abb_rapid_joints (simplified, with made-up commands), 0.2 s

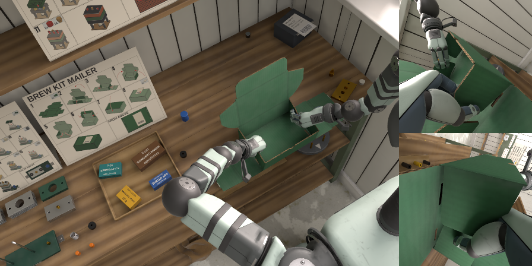R joints 107 24 -3 104 -58 17 -148, 535 -168 892, 83 6 -55, -7 100 1, 0, tips 12 34 103, 18 45 105, 4 46 104, -11 44 103. L joints 102 30 48 101 9 -5 -109, 491 35 890, 23 -8 -97, -5 99 -9, 0, tips 13 -31 104, 17 -42 105, 3 -44 105, -11 -40 103. Torso joints 772. Base. Camera 4 366 2030, 50 -15 -85, -48 -87 -13
T_ROB_R: MoveAbsJ [106.7,24.1,-2.6,104.0,-58.3,17.3,-147.7], v10, fine, tool0;
T_ROB_R: g_MoveTo 0.0;
T_ROB_R: Set_thumb [12.2,34.5,103.4];
T_ROB_R: Set_index [18.1,45.3,105.1];
T_ROB_R: Set_middle [3.9,45.5,104.4];
T_ROB_R: Set_ring [-10.9,44.0,103.4];
T_ROB_L: MoveAbsJ [101.8,30.1,47.9,101.0,8.6,-5.3,-109.1], v10, fine, tool0;
T_ROB_L: g_MoveTo 0.0;
T_ROB_L: Set_thumb [12.9,-30.8,104.2];
T_ROB_L: Set_index [17.4,-42.0,105.5];
T_ROB_L: Set_middle [3.1,-44.2,105.1];
T_ROB_L: Set_ring [-10.7,-39.7,102.8];
Set_torso [772.1];
Set_base [0.0,0.0,0.0];

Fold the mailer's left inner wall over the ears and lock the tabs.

T_ROB_R: MoveAbsJ [105.3,24.5,-2.3,103.2,-59.2,17.3,-149.2], v30, fine, tool0;
T_ROB_R: Set_thumb [10.8,46.8,98.3];
T_ROB_R: Set_index [16.9,34.4,100.2];
T_ROB_R: Set_middle [3.9,44.6,104.4];
T_ROB_R: Set_ring [-10.7,41.9,102.8];
T_ROB_L: MoveAbsJ [101.8,30.0,47.9,100.9,8.6,-5.5,-109.0], v10, fine, tool0;
T_ROB_L: Set_thumb [14.0,-43.7,99.6];
T_ROB_L: Set_index [16.7,-33.6,102.7];
T_ROB_L: Set_middle [3.6,-39.7,103.2];
T_ROB_L: Set_ring [-10.6,-37.8,102.6];
Set_base [0.0,0.1,0.0];
